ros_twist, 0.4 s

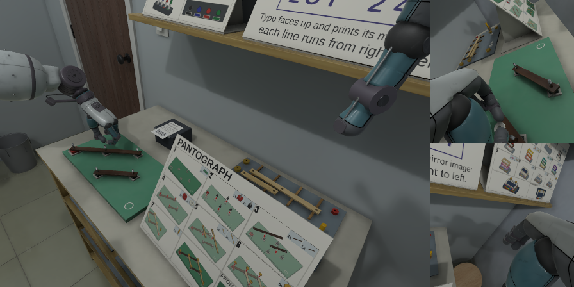R 590 -99 522, 0 -1 -100, 87 -50 0, 119, tips 21 -14 152, 30 130 154, 6 130 155. L 428 683 69, 1 -3 -100, -60 80 -4, 4, tips 24 -39 133, 27 -72 136, 9 -55 80. Base. Camera 334 -136 609, 48 66 -58, 83 -56 6

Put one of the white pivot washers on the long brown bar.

right_twist: {linear: {x: 0.000, y: 0.000, z: 0.000}, angular: {x: 0.00, y: 0.00, z: 0.00}}
right_gripper: {position: 0.119}
right_thumb: {thumb_x: 0.000, thumb_y: 0.000, thumb_z: 0.000}
right_index: {index_x: 0.000, index_y: 0.000, index_z: 0.000}
right_middle: {middle_x: 0.000, middle_y: 0.000, middle_z: 0.000}
left_twist: {linear: {x: -0.019, y: 0.023, z: -0.004}, angular: {x: 0.00, y: 0.00, z: 0.00}}
left_gripper: {position: 0.000}
left_thumb: {thumb_x: 0.000, thumb_y: 0.000, thumb_z: 0.000}
left_index: {index_x: 0.000, index_y: 0.000, index_z: 0.000}
left_middle: {middle_x: 0.000, middle_y: 0.000, middle_z: 0.000}
cmd_vel: {linear: {x: 0.000, y: 0.000}, angular: {z: 0.000}}
